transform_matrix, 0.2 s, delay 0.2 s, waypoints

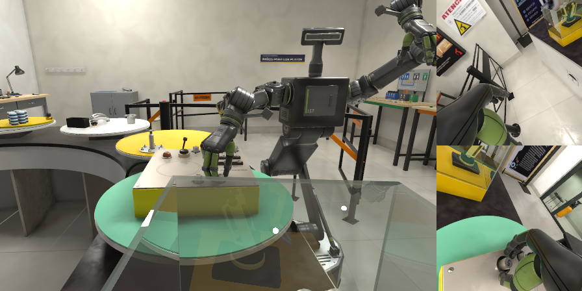R 600 -563 197, 0 0 -100, 64 -76 0, 31, tips 15 24 124, 24 70 125, 7 70 125, -10 42 58, -22 41 53. L 477 95 503, 0 0 -100, -100 0 0, 96, tips 15 12 123, 21 -106 124, 4 -106 125, -13 -107 122, -28 -104 102. Base. Camera 1250 -665 464, -95 14 -27, 15 99 0
right matrix: 0.765 0.644 -0.003 0.600 0.644 -0.765 -0.004 -0.563 -0.005 0.001 -1.000 0.197; gripper: 0.031; thumb: 0.015 0.024 0.124; index: 0.024 0.070 0.125; middle: 0.007 0.070 0.125; ring: -0.010 0.042 0.058; little: -0.022 0.041 0.053
left matrix: 0.001 -1.000 -0.002 0.477 -1.000 -0.001 0.002 0.095 -0.002 0.002 -1.000 0.503; gripper: 0.096; thumb: 0.015 0.012 0.123; index: 0.021 -0.106 0.124; middle: 0.004 -0.106 0.125; ring: -0.013 -0.107 0.122; little: -0.028 -0.104 0.102
base: 0.000 0.000 0.000

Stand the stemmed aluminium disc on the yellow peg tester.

right gripper: 0.033; thumb: 0.015 0.022 0.124; index: 0.024 0.070 0.126; middle: 0.007 0.071 0.125; ring: -0.010 0.041 0.062; little: -0.022 0.040 0.056
left matrix: 0.001 -1.000 -0.001 0.477 -1.000 -0.001 0.001 0.095 -0.001 0.001 -1.000 0.503
